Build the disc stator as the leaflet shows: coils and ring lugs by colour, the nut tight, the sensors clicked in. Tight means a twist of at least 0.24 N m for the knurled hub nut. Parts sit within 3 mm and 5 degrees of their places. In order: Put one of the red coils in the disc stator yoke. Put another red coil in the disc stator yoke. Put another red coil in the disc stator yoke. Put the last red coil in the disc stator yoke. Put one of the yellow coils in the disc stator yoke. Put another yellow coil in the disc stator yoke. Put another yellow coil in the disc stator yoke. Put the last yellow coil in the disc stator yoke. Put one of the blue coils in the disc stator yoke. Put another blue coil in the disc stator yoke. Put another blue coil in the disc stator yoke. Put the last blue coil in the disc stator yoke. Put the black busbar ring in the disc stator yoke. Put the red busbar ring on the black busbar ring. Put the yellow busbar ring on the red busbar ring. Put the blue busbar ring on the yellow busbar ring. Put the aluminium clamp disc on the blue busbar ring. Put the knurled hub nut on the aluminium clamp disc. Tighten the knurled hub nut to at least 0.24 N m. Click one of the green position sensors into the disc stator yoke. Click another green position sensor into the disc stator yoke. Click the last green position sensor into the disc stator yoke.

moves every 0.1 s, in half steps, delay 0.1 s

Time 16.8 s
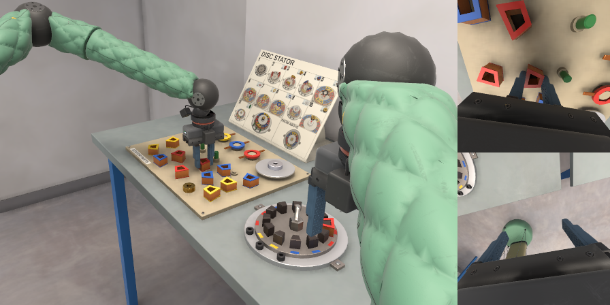C526 R538582345500600500557500418110e511563226 L484643517500600501587500549031e365546537

hold
L498496502
L498482500
L498464500
L498440498
L501430492500504500500e507476492
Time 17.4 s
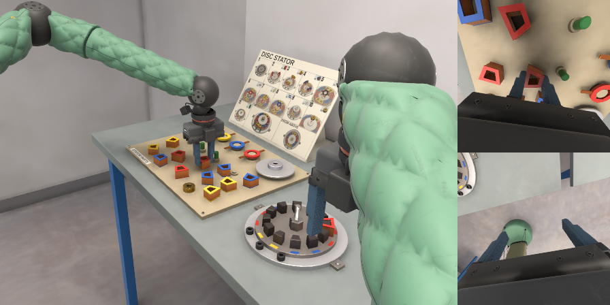C526 R538582345500600500557500418110e511563226 L484638517500600501587500549031e364543537

L518450467500518500500e531482488
L538480438500532500500e563494482
L560498412500546500500e590502476
L571498396500556500500e602504469
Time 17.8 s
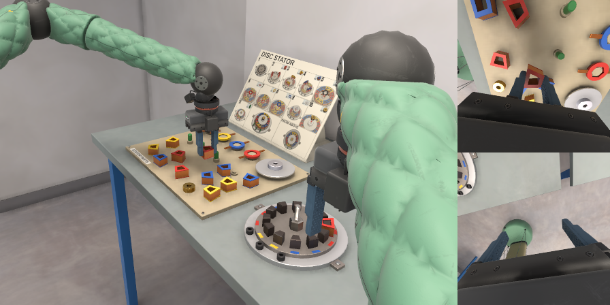C526 R537582345500600500557500418110e511563226 L489630508500600501594500535031e373540534

L576496385500560500500e611510463
L572496384498560500500e611512457
L574494385498562500500e613512451
L572498386500560498500e612516447
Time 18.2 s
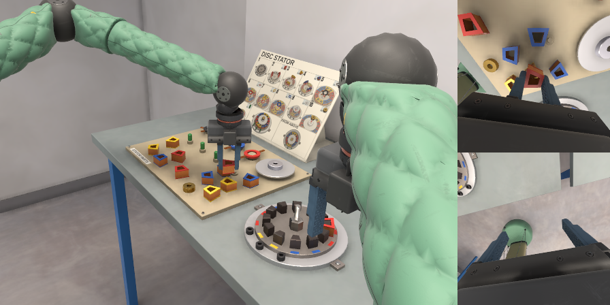C526 R538583345500600500557500418110e511563227 L506630485499600500600501492031e394540526

L574498385500560498500e610520443
L571498388500558498500e606522439
L565498400500552500500e596524440
L554498415498544500500e582522445
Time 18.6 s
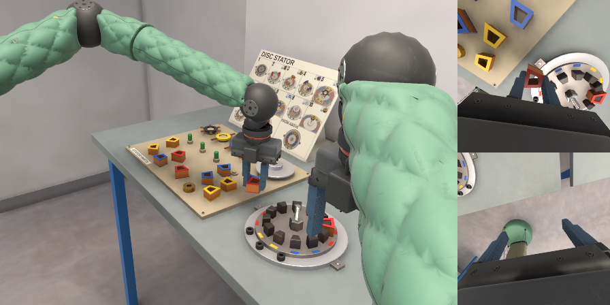C526 R538583345500600500557500418110e511563227 L522631461500600501587501450031e414542514

L531508450498528500500e552522465
L511514479500512498500e531524482
L498510498500502498500
hold
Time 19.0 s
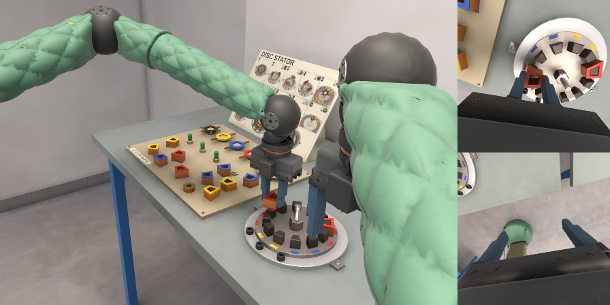C526 R538583345500600500557500418110e512563227 L528633451500600500577500436031e420545510

hold
hold
hold
hold
